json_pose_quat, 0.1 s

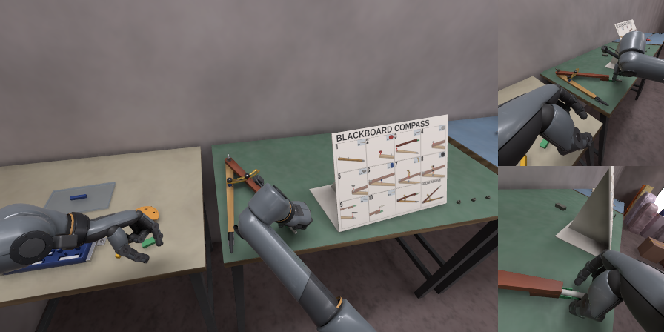R 545 -216 27, 25 6 -97, 8 -100 -4, 16, tips 15 22 124, 25 67 126, 6 44 75, -13 40 66. L 451 150 143, -25 -44 -86, -86 50 0, 12, tips 17 -26 124, 25 -66 125, 6 -44 75, -13 -40 66. Base. Head -10 39. Camera 135 -15 611, 76 -14 -64, -18 -98 0
{"right": {"position": [0.545, -0.216, 0.027], "rotation": [0.025, -0.991, -0.037, -0.129], "gripper": 0.016, "thumb": [0.015, 0.022, 0.124], "index": [0.025, 0.067, 0.126], "middle": [0.006, 0.044, 0.075], "ring": [-0.013, 0.040, 0.066]}, "left": {"position": [0.451, 0.150, 0.143], "rotation": [0.225, 0.481, -0.837, 0.132], "gripper": 0.012, "thumb": [0.017, -0.026, 0.124], "index": [0.025, -0.066, 0.125], "middle": [0.006, -0.044, 0.075], "ring": [-0.013, -0.040, 0.066]}, "base": [0.000, 0.000, 0.000], "head": [-0.183, 0.689]}

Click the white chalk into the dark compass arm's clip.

{"right": {"position": [0.539, -0.231, 0.029], "rotation": [0.024, -0.991, -0.037, -0.129], "gripper": 0.011, "thumb": [0.016, 0.027, 0.123], "index": [0.025, 0.066, 0.125], "ring": [-0.013, 0.040, 0.067]}, "left": {"position": [0.450, 0.150, 0.143], "thumb": [0.017, -0.027, 0.124], "index": [0.025, -0.067, 0.125]}, "head": [-0.182, 0.690]}
